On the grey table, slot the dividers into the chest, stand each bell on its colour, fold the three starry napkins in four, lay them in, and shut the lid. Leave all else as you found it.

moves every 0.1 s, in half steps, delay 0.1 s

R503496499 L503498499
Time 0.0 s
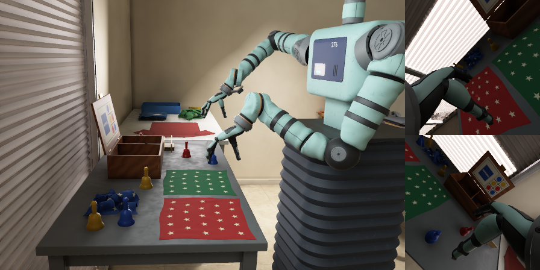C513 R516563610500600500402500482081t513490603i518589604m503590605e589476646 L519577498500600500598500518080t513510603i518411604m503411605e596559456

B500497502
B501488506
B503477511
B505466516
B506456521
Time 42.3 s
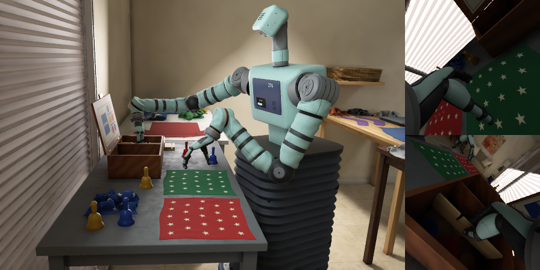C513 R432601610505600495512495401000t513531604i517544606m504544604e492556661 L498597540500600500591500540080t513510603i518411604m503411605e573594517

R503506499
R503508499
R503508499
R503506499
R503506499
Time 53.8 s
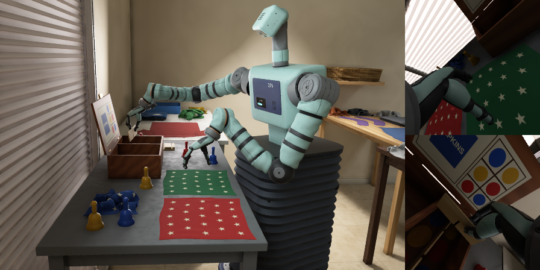C513 R423583616500600500400500493000t514534604i518547606m504546604e495546674 L498597540500600500591500540080t513510603i518411604m503411605e573594517

R504496501496492505500
R504498499496490507500
R504498499494490506500
R506498502494490506500
R506496502496490507500
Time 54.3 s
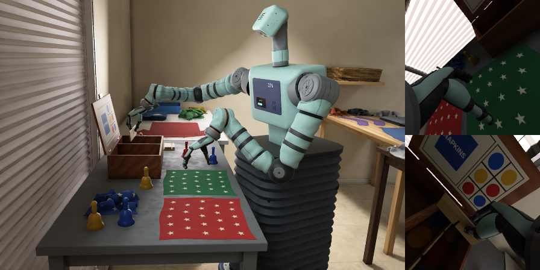C513 R423583616496600496401495486000t514534604i518547606m504546604e498546677 L498597540500600500592500540080t513510603i518411604m503411605e573594517

R504496501496490507500
hold
R503496499497496501500
hold
hold
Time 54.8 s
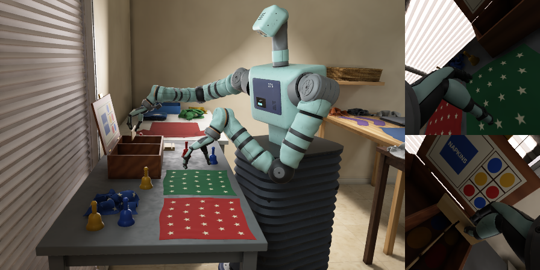C513 R423583616491599492403490479000t514534604i518547606m504546604e501547679 L498597540500600500591500540080t513510603i518411604m503411605e573594517

hold
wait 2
R503504499
R503514499
R504520501
R504524501499500502500
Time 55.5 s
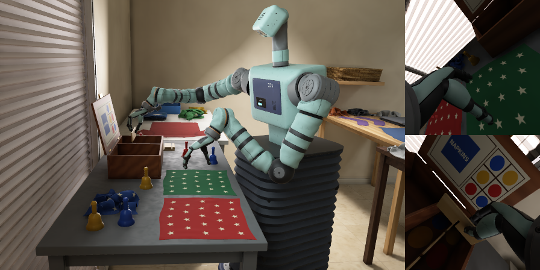C513 R423586616492599492403490478000t514534604i518547606m504546604e501548679 L498597540500600500592500540080t513510603i518411604m503411605e573594517

R503526499
R503526499
R503526499
R503526499
R503524499
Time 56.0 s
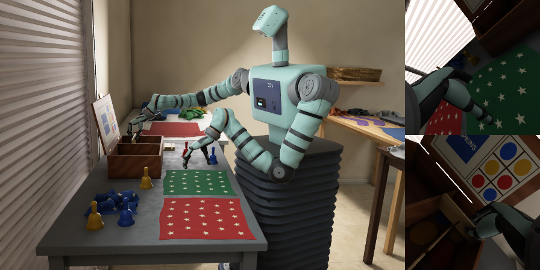C513 R423594616491599492403489478000t514534604i518547606m504546604e502552678 L498597540500600500591500540080t513510603i518411604m503411605e573594517

R503522499
R503516499
R503508499
R504502501
hold
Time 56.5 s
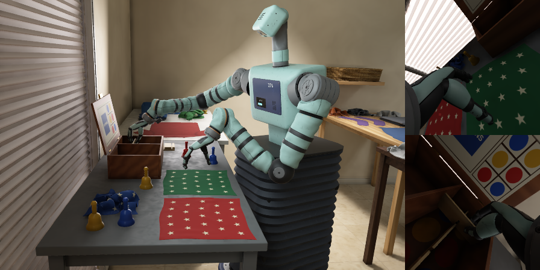C513 R423599616491599492403489478000t514534604i518547606m504546604e503555677 L498597540500600500592500540080t513510603i518411604m503411605e573594517

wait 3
R503498499
R503502499
R503504499
R503506499
R503506499
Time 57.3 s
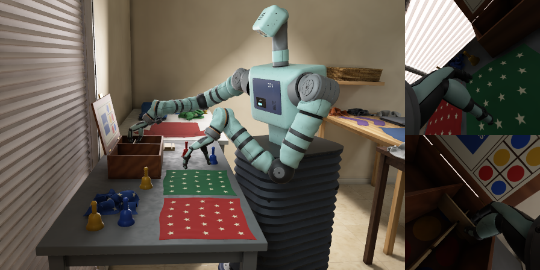C513 R423600616491599492403489478000t514534604i518547606m504546604e504556677 L498597540500600500592500540080t513510603i518411604m503411605e573594517

R503506499
R503506499
R502506501
R502506501
R501506498
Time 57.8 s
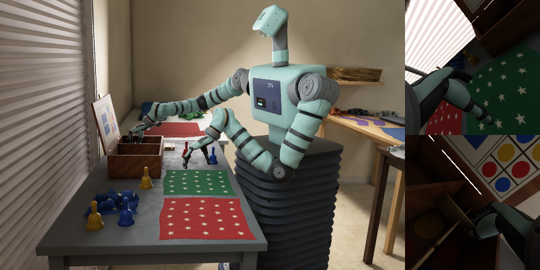C513 R423604616491599492403489478000t514534604i518547606m504546604e504558676 L498597540500600500591500540080t513510603i518411604m503411605e573594517

R501506498
R503504499
R503506499
R503506499502502501500
R503504499
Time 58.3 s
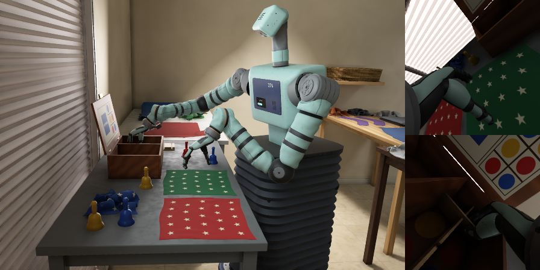C513 R423606616491599492403489478000t514534604i518547606m504546604e504559675 L498597540500600500591500540080t513510603i518411604m503411605e573594517

R503502499
hold
R502500501
hold
hold
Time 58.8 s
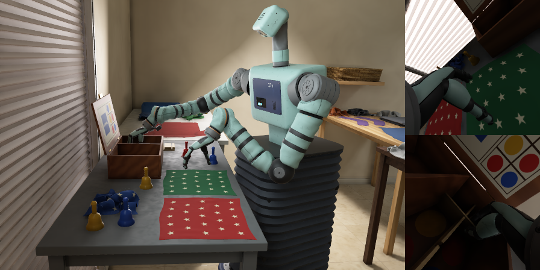C513 R423607616491599493403489479000t514534604i518547606m504546604e505560675 L498597540500600500591500540080t513510603i518411604m503411605e573594517

R503498499t500506498i500496499m500497499
Rt500502500i500499500m500499500
Rt500499500i500501500m500501500
Rt500499500i500501500m500501500
Rt500498500i500502500m500502500
Rt500498500i500503500m500503500
Rt500494500i500506500m500506500
Rt499491500i500507499m500508500
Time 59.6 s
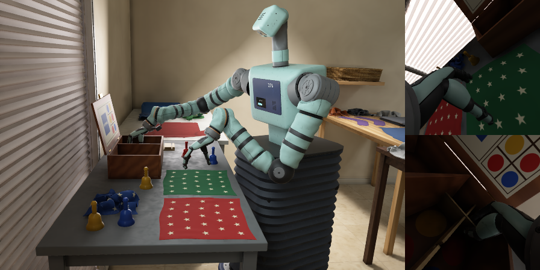C513 R423608616491599493403489479005t514532604i518550606m504548605e505560675 L498597540500600500591500540080t513510603i518411604m503411605e573594517

hold
Rt499495500i500503500m500504501
R502492501
R502478501
R503462499t500499500
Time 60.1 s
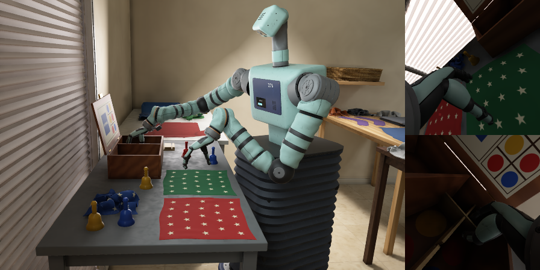C513 R423607616491599493403489479021t513523604i518557606m503556605e504559675 L498597540500600500592500540080t513510603i518411604m503411605e573594517

R504442499
R505424504501502498500
R507418511505506491500
R511420518510510488500
R520440538510512488500
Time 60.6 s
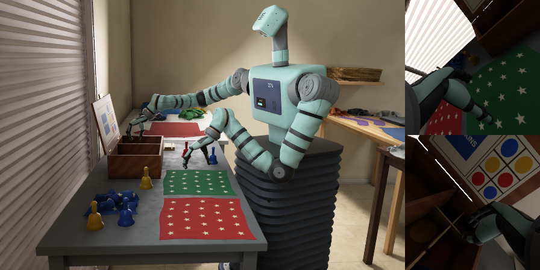C513 R424589618494600495402494482022t513522604i518557606m503556605e501548679 L498597540500600500591500540080t513510603i518411604m503411605e573594517

R528462559505510491500
R534484573504506495500
R536500578
R537504576500502500500
R536504574e556462542
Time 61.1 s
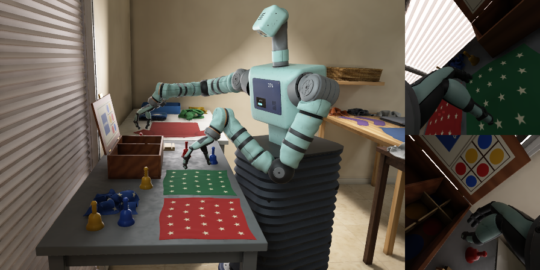C513 R432584637499600500401499488022t513522604i518557606m503556605e512535692 L498597540500600500592500540080t513510603i518411604m503411605e573594517

R534504573501502498500e554468536
R533506575e555474532
R532520571e551494524
R529536563502502501500
R519548546
